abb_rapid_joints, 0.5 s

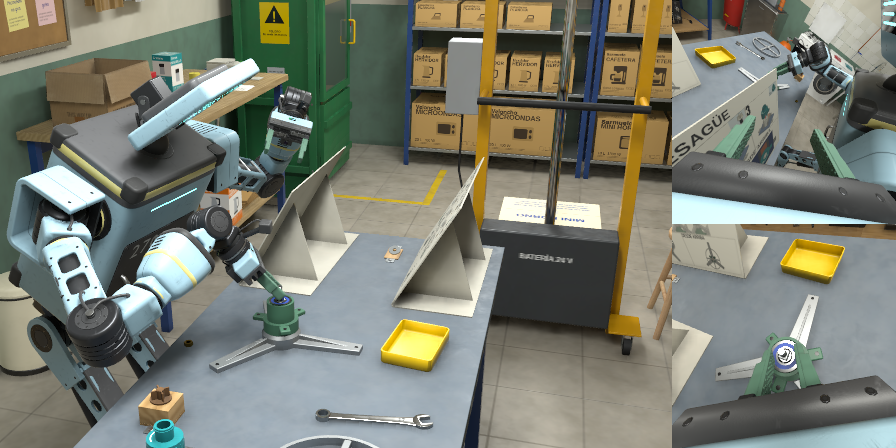R joints 95 39 -60 131 -123 84 42, 478 -73 124, 49 41 -77, 64 -77 0, 28. L joints 22 63 59 132 -42 89 -2, 281 316 301, 28 -85 -45, -86 -43 28, 77. Torso joints 385. Base. Camera 1242 -1359 847, -41 84 -36, 90 44 0
T_ROB_R: MoveAbsJ [94.9,38.7,-60.2,130.6,-122.6,83.6,41.9], vmax, fine, tool0;
T_ROB_R: g_MoveTo 28.1;
T_ROB_L: MoveAbsJ [22.5,62.8,59.3,132.5,-41.7,89.0,-2.2], vmax, fine, tool0;
T_ROB_L: g_MoveTo 76.9;
Set_torso [385.4];
Set_base [0.0,0.0,0.0];

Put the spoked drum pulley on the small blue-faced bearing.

T_ROB_R: MoveAbsJ [95.7,49.3,-55.4,126.9,-116.1,81.4,36.8], vmax, fine, tool0;
T_ROB_L: MoveAbsJ [22.5,62.9,59.4,132.4,-41.6,88.9,-2.2], vmax, fine, tool0;
